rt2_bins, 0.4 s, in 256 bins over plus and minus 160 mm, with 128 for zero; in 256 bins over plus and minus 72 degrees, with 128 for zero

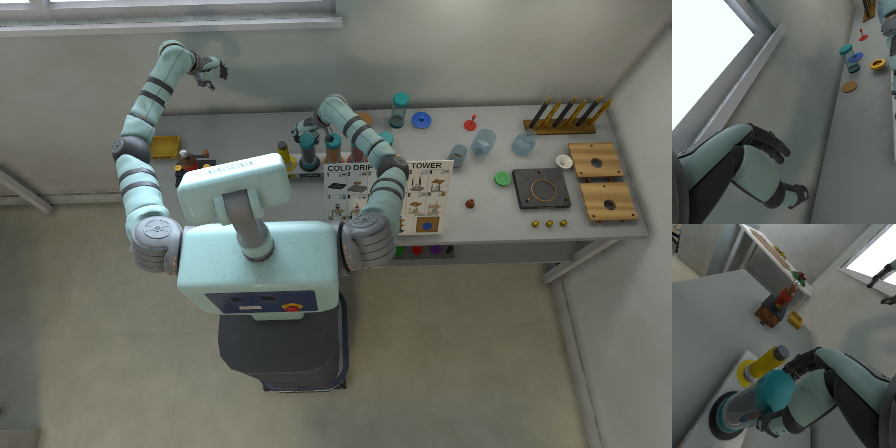R 543 -73 181, -1 -1 -100, 23 97 -2, 53, tips 13 8 105, 18 73 106, 3 73 105. L 651 195 359, 0 0 -100, -83 56 0, 40, tips 13 -13 105, 18 -66 105, 4 -65 105. Base. Camera -308 -159 1419, 40 0 -92, -3 -100 -1

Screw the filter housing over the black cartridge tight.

0 127 130 127 128 128 50 134 128 128 128 128 128 128 128 128 128 128 128 128 128 128 128 128 128 128 128 128 128 128 128 128 128 128 128 128
